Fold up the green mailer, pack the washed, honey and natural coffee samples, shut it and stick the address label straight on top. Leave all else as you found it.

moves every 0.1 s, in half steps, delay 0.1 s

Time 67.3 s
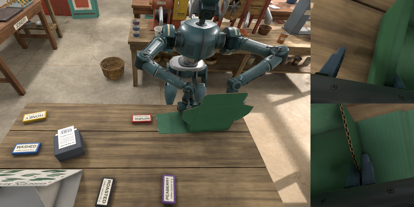C548 R555705403504594466401501490003e487634454 L621703412504593463401500488064e679622462

L497500496
hold
R492534499500502502540 L497502496500500500460
R492530499500502502540 L493502497500500500460
R490526500501502504540 L487504496500500500460
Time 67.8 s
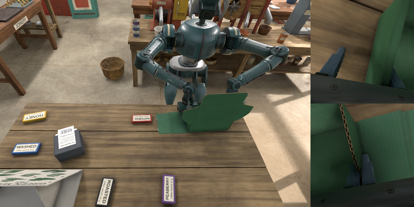C548 R556705403505594466401502489012e488634453 L620703412504593463401500488056e679621461

R484520499501502504540 L483504497500500498460
R482510499501502504539 L483504497500500500460
R486488498494502503500 L484504499500500500466
R494458499488500500500 L487504498
R501418504486498498500
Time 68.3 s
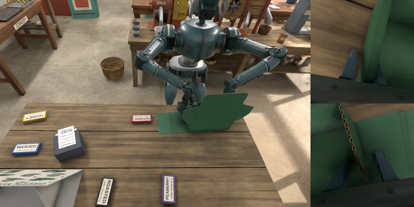C548 R554703403503593463400500490058e486632454 L615703411504593463401500489011e675622459

R495398509489500498500 L500504500
R482408511495500497500e468456524 L514504502
R463436508501500494500e455470532 L535504504
R437480499504500487500e440496543 L560504506
R421522491503500483500e431522550 L574504508
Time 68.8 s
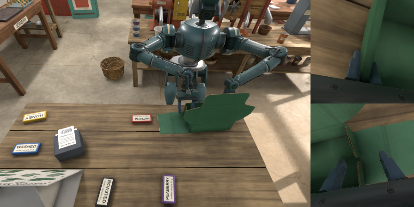C548 R549682405508591458401503489064e475624462 L619703412505593463401500488009e680621462

R427564490502500489500e442544542 L568504507498500500500
R448588495501500496500e469544523 L551504503
R473588496 L529504501
R489570498 L512506500
R500546500 L504514499
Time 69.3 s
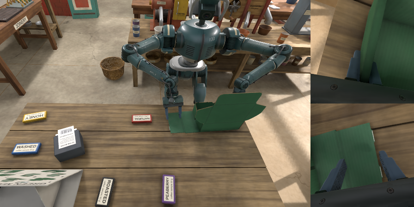C548 R535699403514590460401511490064e467634468 L632703413504593463401500488009e688622469

R502530502 L502522500
R500520500 L502530500
R500518498 L502538500
Le495510493
L502540500
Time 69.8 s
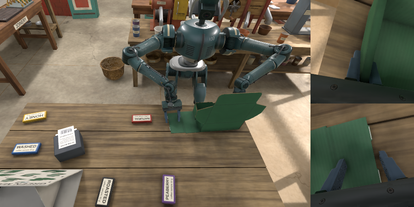C548 R535704404514590459401510489064e468635467 L632703413505593463401500488009e688622468

hold
hold
R506510497
R513506496
R518506497
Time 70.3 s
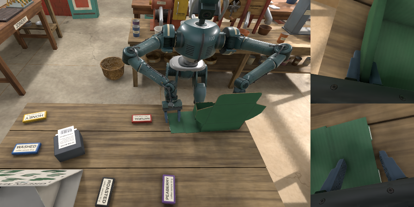C548 R535704403512590459401509490064e469635466 L632703413505593463401501488009e687621468

R522504496
R516500497
R510494496
R510482496
R514470498
